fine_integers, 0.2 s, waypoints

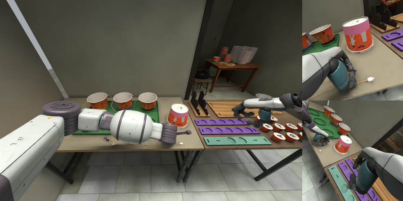R 591 -482 1025, 0 -1 -100, 87 50 0, 9, tips 24 37 133, 26 80 135, 8 54 93. L 638 -139 808, 0 -25 -97, -99 -13 3, 0, tips 25 -44 133, 27 -69 135, 9 -54 85. Base. Head 0 35. Camera 223 0 1415, 82 0 -57, 0 -100 0
59059,-48192,102473,15690,27138,-70,943,2413,3729,13315,2622,7999,13497,847,5424,9311,63751,-13923,80810,22155,-19305,2529,0,2453,-4427,13275,2734,-6878,13507,861,-5396,8488,0,0,0,17,6100

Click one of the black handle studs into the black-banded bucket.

58992,-48141,103075,15431,26960,-285,957,2407,3686,13283,2625,7986,13483,845,5425,9269,63749,-13624,84610,22146,-19306,2525,0,2545,-5127,12965,2834,-6286,13195,861,-5396,8088,-1,8,-3,13,6100
